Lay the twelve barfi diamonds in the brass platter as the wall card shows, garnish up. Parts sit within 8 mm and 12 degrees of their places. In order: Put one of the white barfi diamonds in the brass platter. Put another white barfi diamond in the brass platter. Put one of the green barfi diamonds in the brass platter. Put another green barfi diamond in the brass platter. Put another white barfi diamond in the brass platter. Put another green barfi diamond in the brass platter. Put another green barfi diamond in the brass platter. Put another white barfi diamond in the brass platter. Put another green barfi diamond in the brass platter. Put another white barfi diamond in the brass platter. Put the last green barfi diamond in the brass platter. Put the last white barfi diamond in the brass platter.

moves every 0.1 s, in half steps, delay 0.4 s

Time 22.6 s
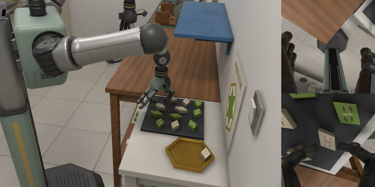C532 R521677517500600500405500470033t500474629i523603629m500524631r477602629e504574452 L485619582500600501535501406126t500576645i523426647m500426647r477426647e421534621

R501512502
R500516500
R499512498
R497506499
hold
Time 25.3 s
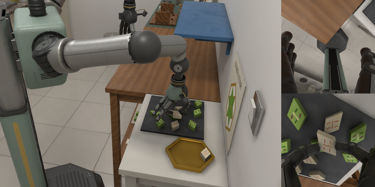C532 R537672485500600500404500472025t500476629i523594636m500519631r477590638e497572431 L485619582500600501535501406126t500576645i523426647m500426647r477426647e421534621

R537504417
R529506438
R518508460497502499500
R509510479
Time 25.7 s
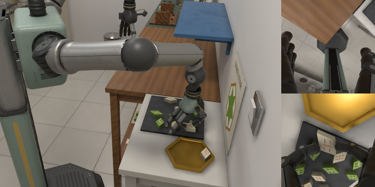C532 R548672463500600500404500473025t500476629i523594637m500519631r477588640e493574422 L485619582500600501535501406126t500576645i523426647m500426647r477426647e421534621

R501506493
hold
hold
hold
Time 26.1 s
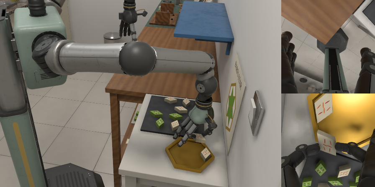C532 R554674451500600500403500474025t500476629i523590639m500519631r477588640e492576419 L485619582500600501535501406126t500576645i523426647m500426647r477426647e421534621

hold
R497498503
hold
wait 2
R498502505
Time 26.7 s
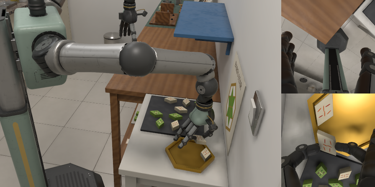C532 R554675450500600499403500475025t500476629i523590639m500520631r477588640e492576419 L485619582500600501535501406126t500576645i523426647m500426647r477426647e421534621

R499506507
R500510504
R498512501
R496514500e504518500
R496516502502500499500e504520498
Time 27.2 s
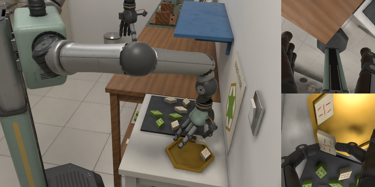C532 R554676451500600499403500475025t500476629i523590639m500520631r477588640e492577420 L485619582500600501535501406126t500576645i523426647m500426647r477426647e421534621

R498516501e504520500
R498510501t500502499i500504497m500497499e506516504
R496506502t500501500i500501499m500499500e508510508
R497502503t500499501i500501500m500500499e504506505
